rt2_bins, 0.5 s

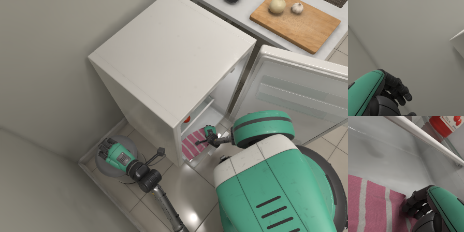R 237 -460 102, -6 -6 -100, 10 -99 5, 42, tips 15 18 124, 21 75 125, 4 76 125, -12 77 122, -27 78 109. L 691 -209 804, 55 -46 -70, -54 44 -72, 20, tips 15 -29 125, 21 -64 125, 4 -64 125, -12 -65 122, -28 -68 109. Camera 425 42 1637, 2 -40 -92, -100 5 -5

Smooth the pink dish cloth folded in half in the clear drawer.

0 128 127 126 128 128 128 110 128 122 128 128 133 128 128 133 128 128 132 128 128 132 128 128 128 128 128 128 128 201 128 128 128 128 128 128 128 128 128 128 128 128 128 128 128
